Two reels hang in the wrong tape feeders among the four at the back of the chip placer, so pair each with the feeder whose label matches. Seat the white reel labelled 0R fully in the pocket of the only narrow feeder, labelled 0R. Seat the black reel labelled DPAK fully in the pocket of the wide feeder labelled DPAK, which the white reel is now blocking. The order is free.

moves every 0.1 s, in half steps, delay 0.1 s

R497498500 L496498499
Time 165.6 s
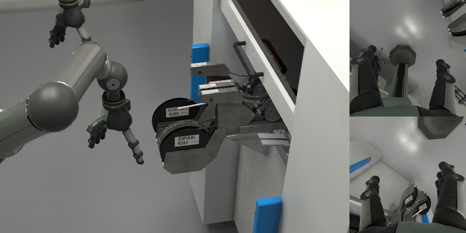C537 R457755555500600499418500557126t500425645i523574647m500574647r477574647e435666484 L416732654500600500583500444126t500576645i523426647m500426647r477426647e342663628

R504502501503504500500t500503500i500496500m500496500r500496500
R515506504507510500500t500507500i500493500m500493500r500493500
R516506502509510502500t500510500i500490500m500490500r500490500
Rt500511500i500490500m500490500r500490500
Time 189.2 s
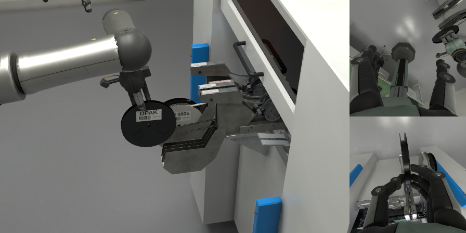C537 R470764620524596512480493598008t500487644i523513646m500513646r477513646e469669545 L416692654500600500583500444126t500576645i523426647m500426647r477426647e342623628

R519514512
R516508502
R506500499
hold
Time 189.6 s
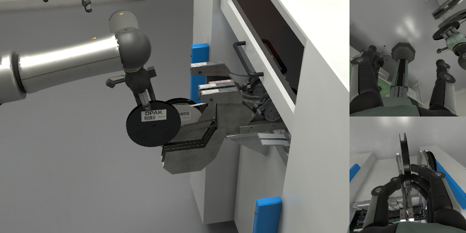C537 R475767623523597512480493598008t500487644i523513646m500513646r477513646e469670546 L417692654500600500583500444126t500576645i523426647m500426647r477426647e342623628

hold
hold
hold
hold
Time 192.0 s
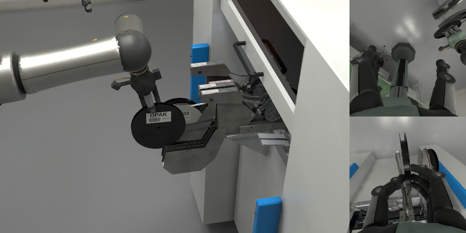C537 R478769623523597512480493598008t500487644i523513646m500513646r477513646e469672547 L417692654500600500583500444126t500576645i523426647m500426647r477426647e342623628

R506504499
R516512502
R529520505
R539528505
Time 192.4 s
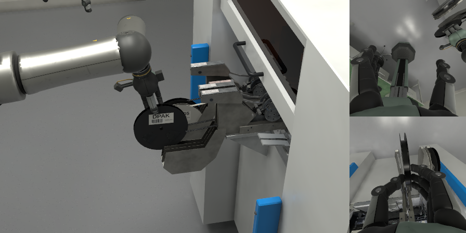C537 R482772624523597512480493598008t500487644i523513646m500513646r477513646e469673547 L416692654500600500583500444126t500576645i523426647m500426647r477426647e342623628

R548536506
R552538507
R548538506t500520490i500488495r500487494
R542534504e493516525
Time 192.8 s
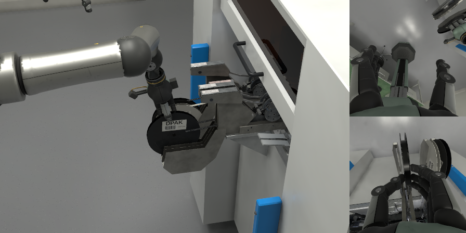C537 R493781626523597511480493598008t500487644i523512646m500513646r477513646e468679550 L417692654500600500583500444126t500576645i523426647m500426647r477426647e342623628

R530534503
R520532503
R513526500501500498500
R507516498
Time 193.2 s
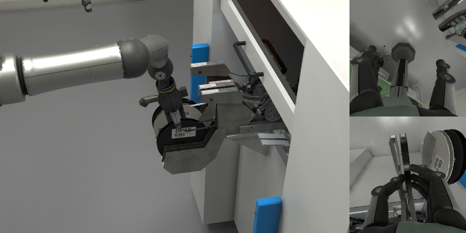C537 R498789626523597512480493598008t500487644i523512646m500513646r477513646e467682554 L416691654500600500583500444126t500576645i523426647m500426647r477426647e342623627

R501508498
hold
hold
hold
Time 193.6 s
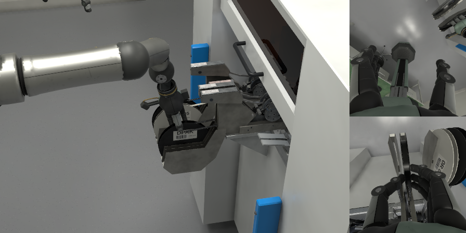C537 R499790627523596512480493598008t500487644i523512646m500513646r477513646e467683554 L416692654500600500583500444126t500576645i523426647m500426647r477426647e342624627

Rt500515493i500491497m500491497r500490496
R498498499t500505498i500497499m500497499r500496499
Rt500499500i500501500m500501500r500501500
hold
Ri500501500m500501500r500501500
R497496498t500499500i500501500m500501500r500501500
R494488498t500497500i500503500m500503500r500503500
R491476498t500492500i500507500m500507500r500507500
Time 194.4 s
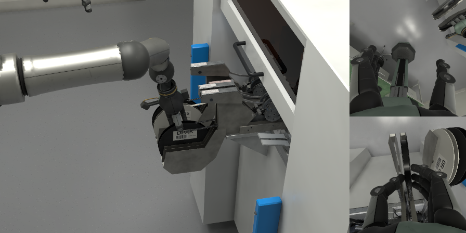C537 R499789626523596512480493598014t500484645i523515646m500516646r477516647e468682553 L417692654500600500583500444126t500576645i523426647m500426647r477426647e342624627

R487460498t500489500i500511500m500511500r500510500
R481450498t500488500i500512500m500512500r500512500
R480450497t500489500i500510500m500510500
R475454496r500506500
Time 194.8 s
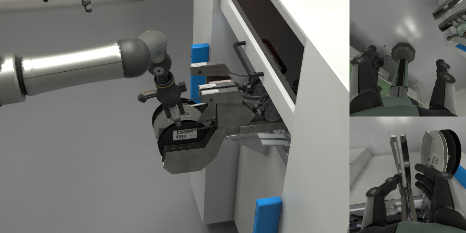C537 R496780626524596512480493598037t500473645i523527646m500527646r477527647e468678550 L416691654500600500583500444126t500576645i523426647m500426647r477426647e342623627

R469456494
R464460495m500501500
R458460493e499474494
R456460492e498476499
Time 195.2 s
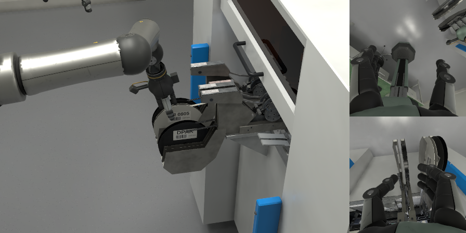C537 R489771625524596512480493598044t500469645i523530646m500530646r477530647e469673547 L417692654500600500583500444126t500576645i523426647m500426647r477426647e342623628

R462466494
R474478495
R487488498
hold
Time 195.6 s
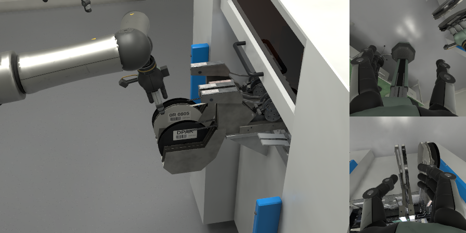C537 R483766624524596512480493598044t500468645i523530646m500530646r477530647e469670546 L416692654500600500583500444126t500576645i523426647m500426647r477426647e342623628

hold
hold
hold
hold
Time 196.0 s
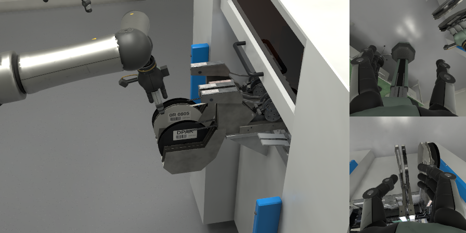C537 R484767624524596512480493598044t500468645i523530646m500530646r477530647e469670546 L416692654500600500583500444126t500576645i523426647m500426647r477426647e342623628

hold
hold
hold
hold
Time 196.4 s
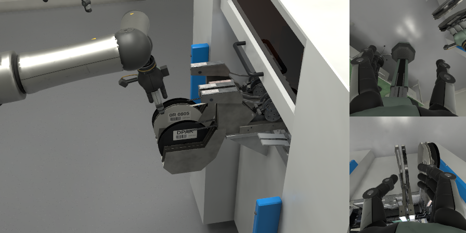C537 R484767624524596512480493598044t500468645i523530646m500530646r477530647e469670546 L416692654500600500583500444126t500576645i523426647m500426647r477426647e342623628

hold
